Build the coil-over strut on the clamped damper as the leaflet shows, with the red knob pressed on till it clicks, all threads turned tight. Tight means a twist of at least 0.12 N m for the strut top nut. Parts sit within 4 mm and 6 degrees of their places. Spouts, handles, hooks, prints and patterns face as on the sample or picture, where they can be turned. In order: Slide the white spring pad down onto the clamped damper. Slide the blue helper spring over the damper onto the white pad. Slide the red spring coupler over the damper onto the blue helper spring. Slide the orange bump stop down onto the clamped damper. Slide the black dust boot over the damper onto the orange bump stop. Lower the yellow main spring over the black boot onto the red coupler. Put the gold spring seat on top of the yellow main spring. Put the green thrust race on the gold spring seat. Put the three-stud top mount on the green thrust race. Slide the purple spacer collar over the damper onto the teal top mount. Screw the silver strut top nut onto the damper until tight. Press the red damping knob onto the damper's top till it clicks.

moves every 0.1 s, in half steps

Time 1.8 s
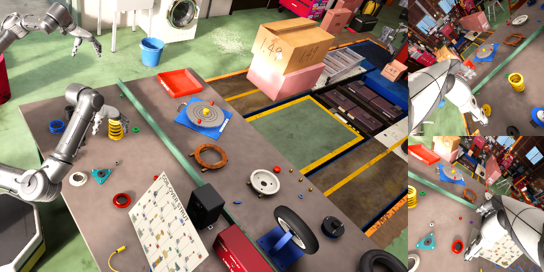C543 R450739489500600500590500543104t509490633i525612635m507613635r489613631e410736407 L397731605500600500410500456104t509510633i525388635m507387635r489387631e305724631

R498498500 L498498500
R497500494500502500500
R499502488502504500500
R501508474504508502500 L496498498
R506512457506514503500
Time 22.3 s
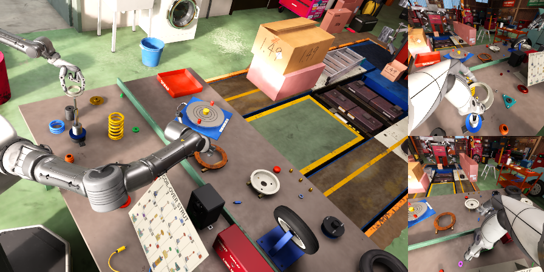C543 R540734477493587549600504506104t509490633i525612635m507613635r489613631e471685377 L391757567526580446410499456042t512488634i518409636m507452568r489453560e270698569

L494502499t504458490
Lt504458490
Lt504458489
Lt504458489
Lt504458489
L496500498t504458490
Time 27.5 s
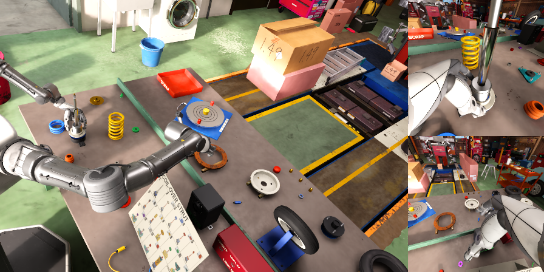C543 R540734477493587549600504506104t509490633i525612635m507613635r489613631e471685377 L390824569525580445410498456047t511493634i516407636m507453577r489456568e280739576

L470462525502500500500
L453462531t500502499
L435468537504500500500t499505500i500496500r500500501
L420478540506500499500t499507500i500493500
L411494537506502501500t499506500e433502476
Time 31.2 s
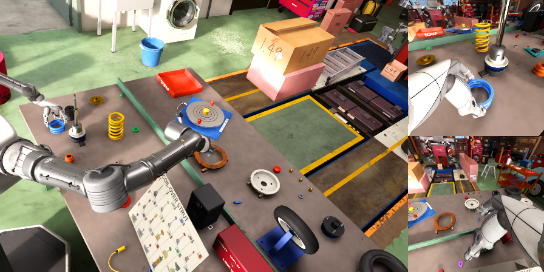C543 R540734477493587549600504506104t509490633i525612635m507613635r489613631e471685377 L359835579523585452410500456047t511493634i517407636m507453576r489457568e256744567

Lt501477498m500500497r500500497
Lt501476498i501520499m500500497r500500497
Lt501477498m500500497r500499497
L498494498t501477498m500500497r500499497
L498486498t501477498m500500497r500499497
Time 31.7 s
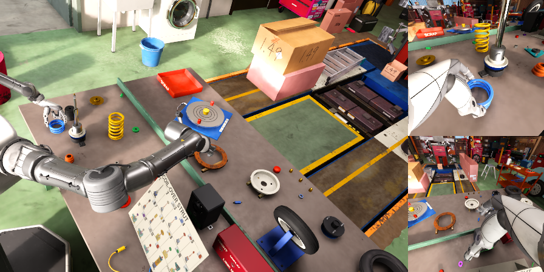C543 R540734477493587549600504506104t509490633i525612635m507613635r489613631e471685377 L359834579523585452410500456047t511493634i516407635m507453571r489456563e256744567

L500474498500502500500t501477498m500500497r500499498
L502458496t501477498m500499497r500499498e500472504
L503440494500504500500t501477498r500499499e496464502
L505422493500506500500t501477498r499498499e492454501
L505408491500508500500t501477498e490450499
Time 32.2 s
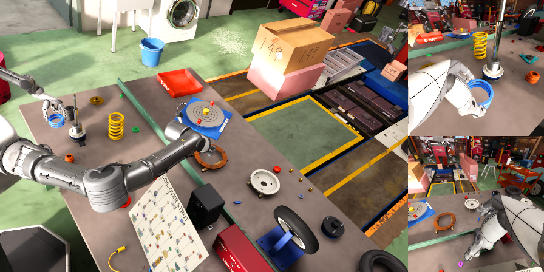C543 R540734477493587549600504506104t509490633i525612635m507613635r489613631e471685377 L360820579522585452409500459047t511493634i516407636m507452568r489454560e255736567

L509394491500508500500t501477498
L511388489500508500500t501477498
L513384489498510498500t501477498
L513386489498510498500t501477498e500456498
L515386488498510500500t501477498e502452498
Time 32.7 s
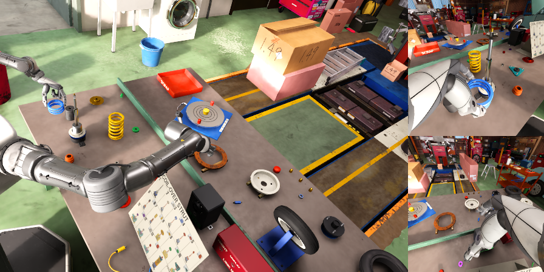C543 R540734477493587549600504506104t509490633i525612635m507613635r489613631e471685377 L364792576518585450406500466047t511493634i516407636m507452568r488453560e252722566

L519386488500510500500t501477498e506456499
L521388486500510500500t500477498e514460503
L526390483500508500500t500477498e519460504
L532394483498508500500t500477498e525466508
L540404482498508498500t500477498e537470512
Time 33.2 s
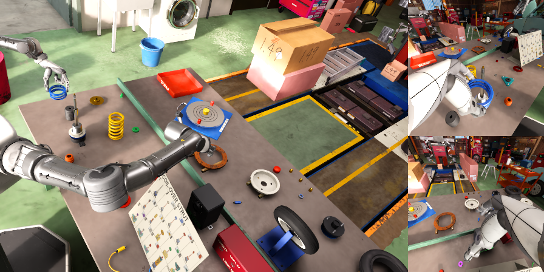C543 R540734477493587549600504506104t509490633i525612635m507613635r489613631e471685377 L371764572514585449404500474047t511493634i516407636m507452568r488453560e255711566

L553416483500508498500t500477498
L561432484500508500500t500477498
L563452484500508500500t500477498
L557472484500506500500t500477498
L551486487500504498500t500477498
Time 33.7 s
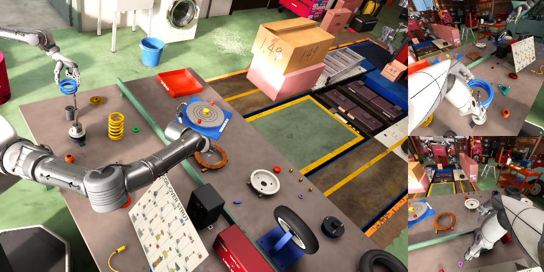C543 R540735477493587549600504506104t509490633i525612635m507613635r489613631e471685377 L386752568510585448402500480047t511493634i516407636m507452568r488453560e268706571

L537498490t500477498
L523504494500502498500t500477498
L510502497t500477498
L502500500t500477498
Lt500477498
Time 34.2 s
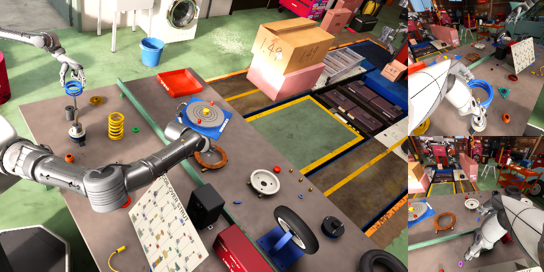C543 R540734477493587549600504506104t509490633i525612635m507613635r489613631e471685377 L391752567510585448402500481047t511493634i516407636m507452568r488453560e274708573

L498500498t500477498
Lt500477498i502521499
Lt500477498
Lt500477498
Lt499477498
Lt500477498
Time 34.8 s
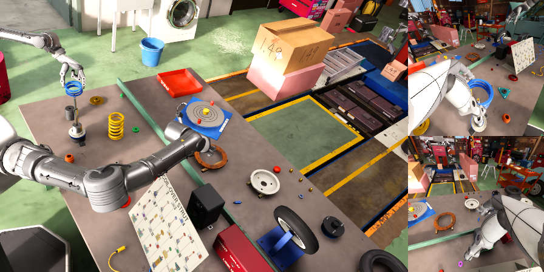C543 R540734477493587549600504506104t509490633i525612635m507613635r489613631e471685377 L391753567510585448402500481047t511493634i517407636m507452568r488453560e274708573

L494496501t500477498e502494500
Lt500477498
Lt500477498
L496500498t500477498
Lt500477498
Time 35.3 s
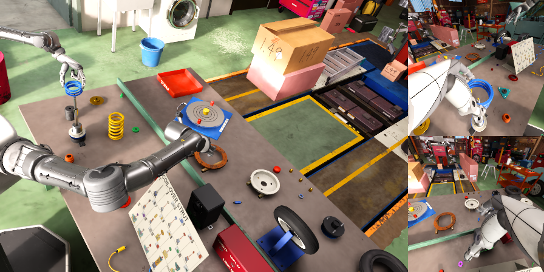C543 R540734477493587549600504506104t509490633i525612635m507613635r489613631e471685377 L391753567510585448402501481047t511493634i517407636m507452568r488453560e274707573

L496500498t500477498
L496510498t500477498
L498524498t500477498
L498550498t500477498
L498574500t500477498
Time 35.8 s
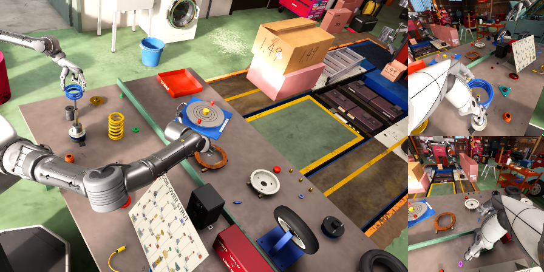C543 R540734477493587549600504506104t509490633i525612635m507613635r489613631e471685377 L391760567510585448402500481047t511493634i517407636m507452568r488453560e274709573

L498594500t500477498e511540509
L498602498t500477498
L498602498t500477498
L498602498t500477498
L496604498t500477498
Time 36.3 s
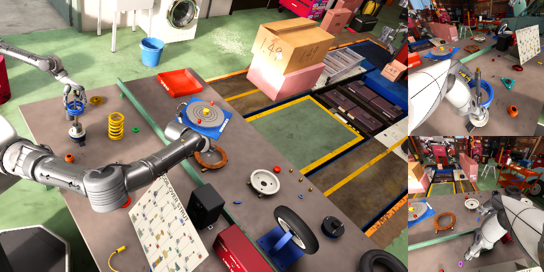C543 R540734477493587549600504506104t509490633i525612635m507613635r489613631e471685377 L391787567510585448402500481047t511493634i517407636m507452568r488453560e276722575

L496604498t500477498e519552504
L498604496t500477498
L500600498t500477498
L498596498t500477498
L498582498t500477498
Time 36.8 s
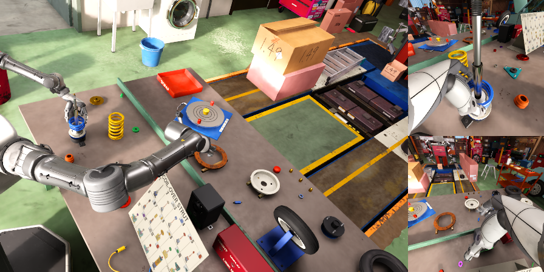C543 R540734477493587549600504506104t509490633i525612635m507613635r489613631e471684377 L391813567510585448402500481047t511493634i517407636m507452568r488453560e280737576

L496560498t500477498
L496540498t500477498e510520499
L498522500t501477498e512510501
L500510498t500483499i500516499e510506501
L498502498t500494500i500505500e504506500
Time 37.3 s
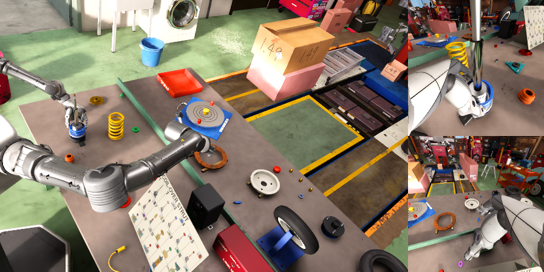C543 R540734477493587549600504506104t509490633i525612635m507613635r489613631e471685377 L392821567510585448402500481048t511493634i516407636m507452568r488453560e282743576

Lt500501500i500499500
hold
hold
Lt500501500i501500500
Lt499502500i500498500
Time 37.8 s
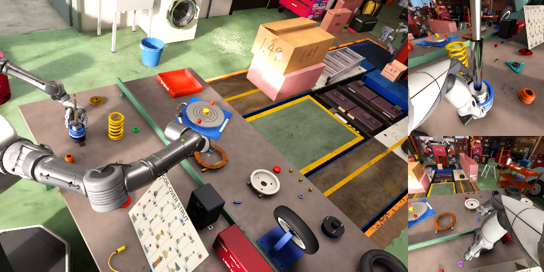C543 R540734477493587549600504506104t509490633i525612635m507613635r489613631e471684377 L391821567510585448402500481051t511495634i517404635m507452568r488453560e282743576

Lt499506500i500493500m500501504r500502503
Lt499506500i500492500m500502507r501503507
Lt500503500i500495500m500501509r501503507
Li500499500m500500507r501502507
Lm500499505
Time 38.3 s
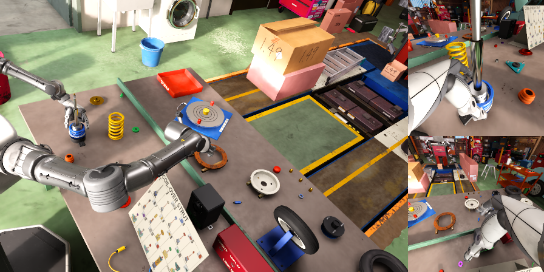C543 R540734477493587549600504506104t509490633i525612635m507613635r489613631e471684377 L391821567510585448402500481059t510501634i517397636m507453577r490457569e282743576

Lm500500503r500500503
hold
Lm500500501
L498496500r500500501
L496492502
L497482506
L495466511
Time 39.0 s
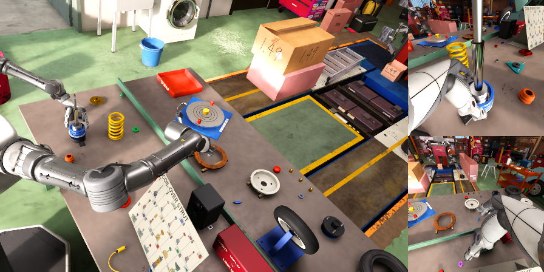C543 R540734477493587549600504506104t509490633i525612635m507613635r489613631e471684377 L391820568510585448402500481059t510500634i517397636m507453580r489457571e282742576

L495448515
L495428515500498500500
L495412515t500503500i500498500e490450503
L495398513500498500500t499505500i499496500e488440501
Re505502506 L497388510500496500500
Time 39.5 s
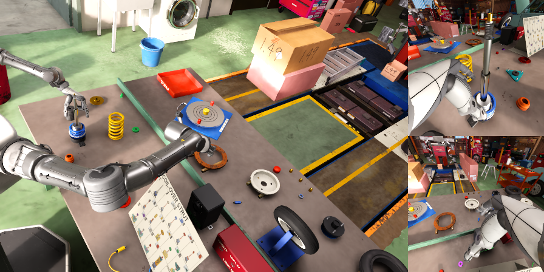C543 R540734477493587549600504506104t509490633i525612635m507613635r489613631e471684377 L391801572511585448402501480063t510503634i517395636m507453580r489457571e278731576

L500382504t500502500i500498500e492436499
L502382498500496502500
L504376498500496500500
L505384491500496500500
L511386487500496500500e503440492
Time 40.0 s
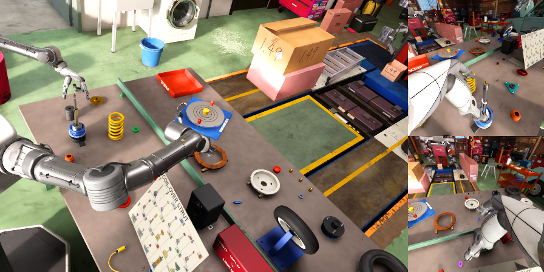C543 R540734477493587549600504506104t509490633i525612635m507613635r489613631e470683377 L392774572513585449403500476066t509505634i516393636m507453580r489457571e275715575

L518394476500496500500
L527408465500496500500
L536426452500496500500
L546456439500496500500
L553482430500496500500e550466501
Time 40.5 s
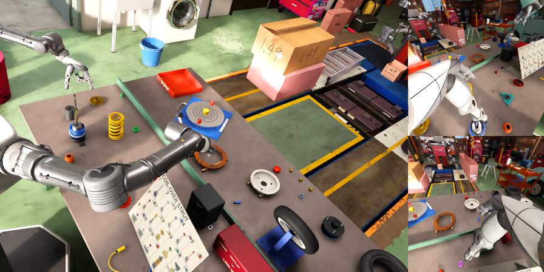C543 R540734477493587549600504506104t509490633i525612635m507613635r489613631e470684377 L400750562514586450404500472066t509505634i516393636m507453580r489457571e280702573

L557510424500496500500
L561532422500496500500
L560550420500494500500
L557560422
L554566420500496498500
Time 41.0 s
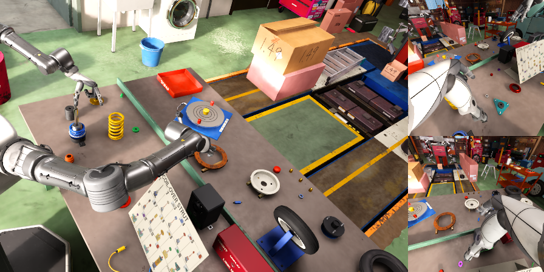C543 R540734477493587549600504506104t509490633i525612635m507613635r489613631e470684377 L416759543515586451405499468066t509505634i516393636m507453580r489457571e297699574

L555570422500496498500
L555572424500494498500
L555574426
L553574426502494498500
L553574428
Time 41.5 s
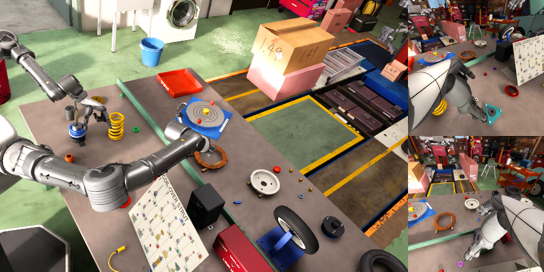C543 R540734477493587548600504506104t509490633i525612635m507613635r489613631e470684377 L431777523517586452406499465066t509505634i516393636m507453580r489457571e318721576

L553574428500494498500e580602478
L553576428e577596470
L553576428500496498500e577592462
L553578428502494500500
L551578429502494500500
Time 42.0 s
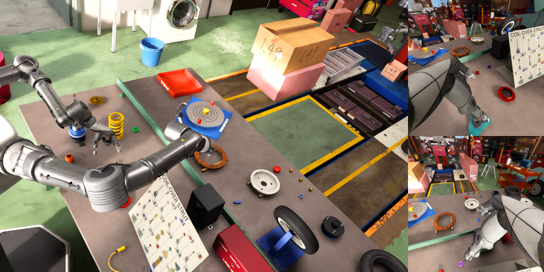C543 R540734477493587549600504506104t509490633i525612635m507613635r489613631e470684377 L446796505519586453408499462066t509505634i516393636m507453580r489457571e338744568

L551576429
L551576431502496498500
L552576433502494500500e561574430
L548572435e555564430
L544564441500496498500e548556433
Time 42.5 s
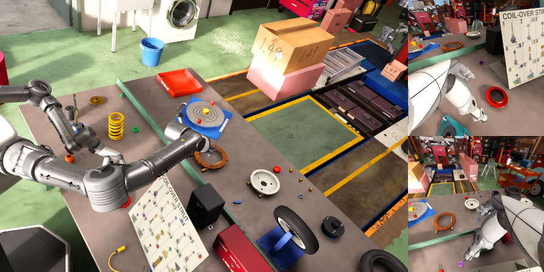C543 R540734477493587549600504506104t509490633i525612635m507613635r489613631e470684377 L460816487520587454409499459066t509505634i516393636m507453580r489457571e354763552

L536554452500496498500
L527542463
L516528474502496500500e523518466
L509516485e518500480
L503506494e515488492
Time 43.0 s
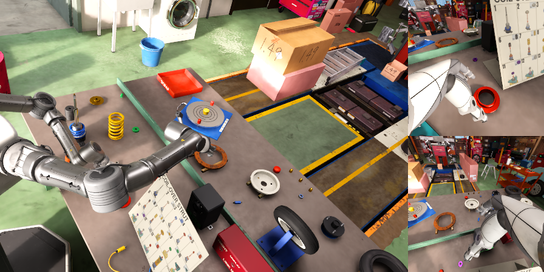C543 R540734477493587549600504506104t509490633i525612635m507613635r489613631e470684377 L466826478521587455410499456066t509505634i516393636m507453580r489457571e360770541

Le512484499
L498500500
L498498500
hold
hold
L500504496
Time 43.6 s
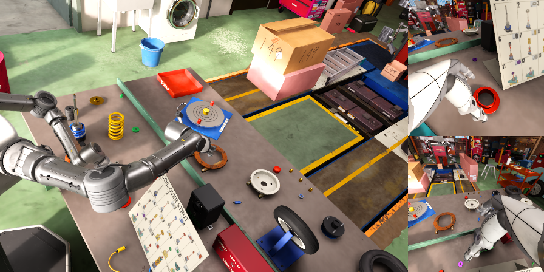C543 R540734477493587549600504506104t509490633i525612635m507613635r489613631e470684377 L467826478521587455410499456066t509505634i516393636m507453580r489457571e361768542

L501512492
L505524485
L506532481
L506538477
L506540479
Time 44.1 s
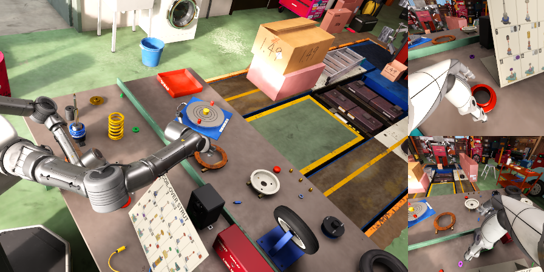C543 R540734477493587549600504506104t509490633i525612635m507613635r489613631e470684377 L469833474521587455410499456066t509505634i516393636m507453580r489457571e362774536

L505534485e507520473
L501524492e504510483
L498514498
L498508498
hold
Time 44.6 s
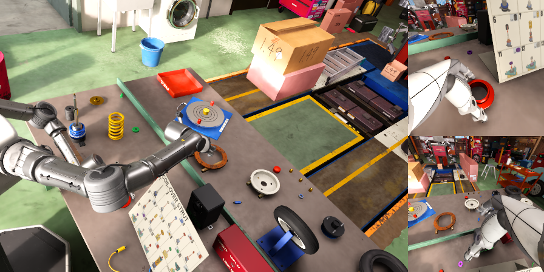C543 R540734477493587549600504506104t509490633i525612635m507613635r489613631e470684377 L470839473521587455410499456066t509505634i516393636m507453580r489457571e363777533

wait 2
Lt501498500i500503500
L496498500t501494500i500507500
Lt502491500i500510500
Lt502490500i500509500
Lt500494501i500506501r500500499
